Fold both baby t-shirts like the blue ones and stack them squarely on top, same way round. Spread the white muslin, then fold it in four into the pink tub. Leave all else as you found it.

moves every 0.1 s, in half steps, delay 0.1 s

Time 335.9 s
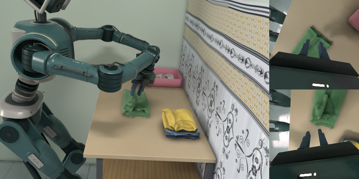C521 R505631562476594523589512544028e481585487 L507649647459591496579538547031e462582675

R485490456498468482500 L499504503504466491500
R483492454498468482500 L499504503504466491503
R485496453500466481500 L498504504504464491500
R485496453500466481504 L498504504504464491500
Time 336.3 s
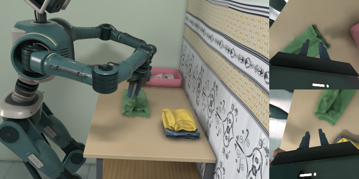C521 R502629553483597517577502564031e477583479 L507649648467594490567531567034e458581680

R485496453498468482500 L498504504505466492500
R485496448498468482500 L498504501505466492500
R487496447500468484500 L499504503504466491500
R487496447501468483504 L498504504504466491500e479490520
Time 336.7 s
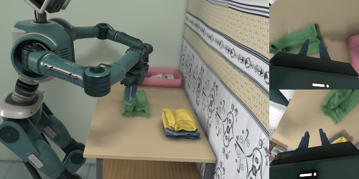C521 R499629542493599514559492581035e472582469 L507650648476596486550525583034e454581685

R487498447500466481500 L498504504504466491500
R485498446498468482500 L498502501505466492500
R486498443498468482500e448490450 L499502503505464492500
R486498443500468481504 L499502503504464491503e477500516
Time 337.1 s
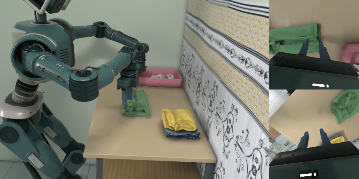C521 R496628531503599514537486592039e463582458 L506651649486598484529520594034e449579689

R485500441500466481500 L498504501504466491500
R487500440498466482500 L498506501504466491500
R488498439498468482500 L499500503504466491500
R488500442501470483500 L499500503503468493500
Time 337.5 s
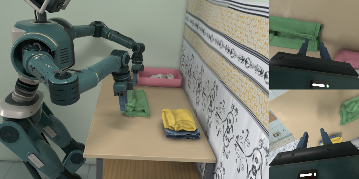C521 R493628517514598516508483598043e446581445 L506652649498599485503515599037e444579693

R491500463501480490500 L500500500502480496500
R498500485500492496503 L500502500501492497500
R500500500
hold
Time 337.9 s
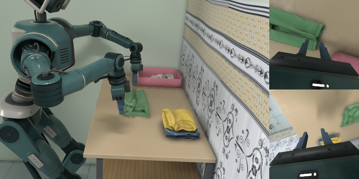C521 R492628513517597518498482598046e439581442 L506652649501599486494514599037e442579693

hold
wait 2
L500506500
L502512499
L502520499
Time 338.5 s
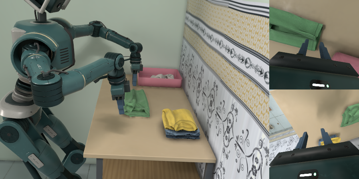C521 R492628513517597517499483598046e439581442 L506652649501599486494514599037e442580693

L500524500
L501526502
L503524501
L502524499e509502495
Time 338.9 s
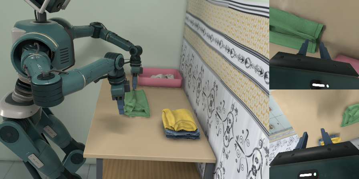C521 R492628513517597517499483598046e439581442 L506658650501599486494514599037e443582693

L502524499
L503520498
L502516499
L500510500
